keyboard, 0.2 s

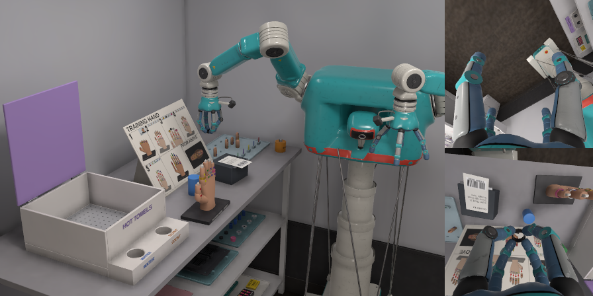R -46 672 1937, -2 100 -2, -93 -2 -38, 19, tips 0 -17 123, 17 0 123, 0 15 124, -16 0 123. L 495 572 1452, 0 100 0, -93 0 36, 126, tips 0 73 123, 73 0 123, 0 -73 123, -73 0 123. Base. Camera 921, 0 36 93, 100 0 0

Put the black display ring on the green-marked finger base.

R> a3 r3 s49 x15
